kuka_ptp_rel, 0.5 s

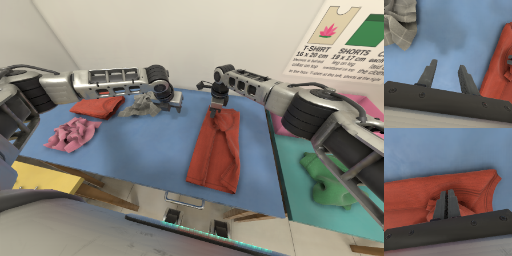R joints 76 -4 -92 37 86 -75 -49, 561 8 826, 0 8 -100, 100 0 0, 3. L joints 74 45 -88 103 58 -73 62, 508 186 875, 37 0 -93, 0 -100 0, 45. Torso joints 411. Base. Head 12 52. Camera 114 16 1277, 60 13 -79, 21 -98 0

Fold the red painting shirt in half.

R: PTP_REL {A1 -0.95, A2 -1.31, A3 0.43, A4 -2.85, A5 0.21, A6 0.65, A7 -1.72}
R: GRIP(6.0)
